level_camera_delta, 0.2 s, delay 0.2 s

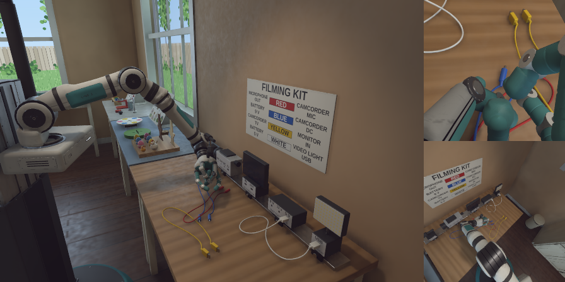R -12 542 940, 21 46 -86, -75 64 15, 27, tips 0 22 111, 26 -8 108, 11 15 147, 16 -18 83, -18 -5 147. Base. Camera 649, -1 34 94, 100 2 0

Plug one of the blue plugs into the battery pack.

R486541492517528489503t500506489i500500500m500500500r497500510l499500500 B500500500
